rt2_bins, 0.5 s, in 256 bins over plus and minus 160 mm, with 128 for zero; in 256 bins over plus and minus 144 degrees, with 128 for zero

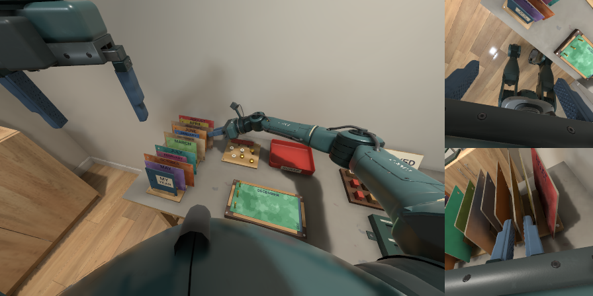R 612 -35 93, 28 87 -41, 88 -40 -24, 15. L 321 145 400, 0 0 -100, 0 -100 0, 110. Base. Head -8 47. Camera 109 -11 527, 68 -10 -73, -14 -99 0

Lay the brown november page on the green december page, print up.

0 128 129 128 128 128 128 255 128 128 128 128 128 128 0 128 128 128 128 128
